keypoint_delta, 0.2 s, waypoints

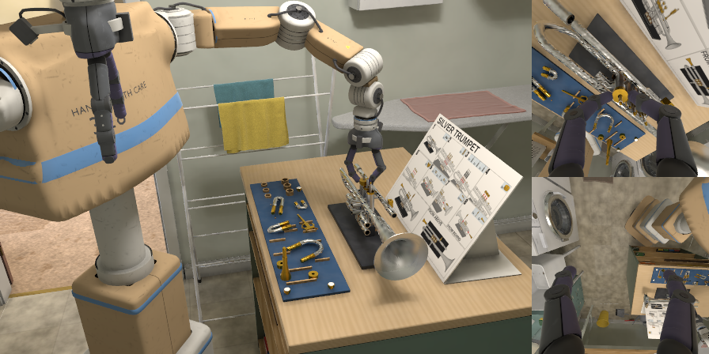R -199 215 596, 0 100 0, -17 0 99, 126, tips 0 -74 146, 0 74 147. L 225 627 1228, 0 100 0, 82 0 -57, 20, tips 0 19 146, 0 -18 146. Base. Camera 784, -3 44 90, 100 6 0

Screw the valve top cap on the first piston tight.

R501500499497500502499499502 L500499500511501515489501486t500502500i500498500 B501500500
